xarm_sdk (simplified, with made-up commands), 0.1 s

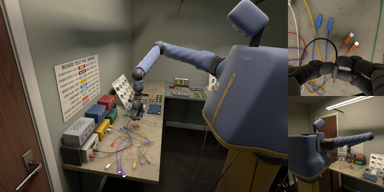R 620 -257 109, 1 3 -100, -50 -87 -3, 3, tips 0 -14 158, 15 10 159, -15 12 160. Base. Camera 532 771 739, 4 -92 -38, -100 -6 5
arm.set_servo_cartesian([619.5, -257.1, 108.8, -178.2, 0.4, -29.8])
arm.set_gripper_position(16)
arm.move_thumb(0.0, -14.2, 158.0)
arm.move_index(15.2, 9.9, 158.9)
arm.move_middle(-15.2, 12.4, 160.0)
base.move(0.0, 0.0, 0.0)

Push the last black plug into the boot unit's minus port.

arm.set_servo_cartesian([634.5, -248.5, 107.4, -177.7, 0.2, -46.3])
arm.set_gripper_position(0)
arm.move_thumb(0.0, 1.2, 147.9)
arm.move_index(15.2, -2.1, 152.4)
arm.move_middle(-15.2, -1.1, 151.7)
